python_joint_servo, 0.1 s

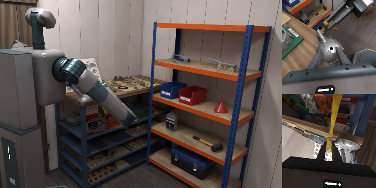R joints 38 26 -56 119 -155 53 7, 615 61 920, 60 67 -43, -80 53 -28, 21. L joints 103 57 -129 122 -107 22 9, 562 187 906, 33 -57 -75, -88 -48 -2, 58. Torso joints 709. Base. Camera -823 -1152 1470, 84 47 -28, 50 -86 4
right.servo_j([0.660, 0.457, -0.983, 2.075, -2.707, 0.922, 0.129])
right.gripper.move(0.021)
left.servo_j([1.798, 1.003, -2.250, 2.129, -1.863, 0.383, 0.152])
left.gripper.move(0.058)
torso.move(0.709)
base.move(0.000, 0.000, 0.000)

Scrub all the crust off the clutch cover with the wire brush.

right.servo_j([0.809, 0.457, -1.052, 2.051, -2.518, 1.059, 0.055])
right.gripper.move(0.000)
left.servo_j([1.789, 0.983, -2.265, 2.108, -1.826, 0.374, 0.128])
torso.move(0.708)
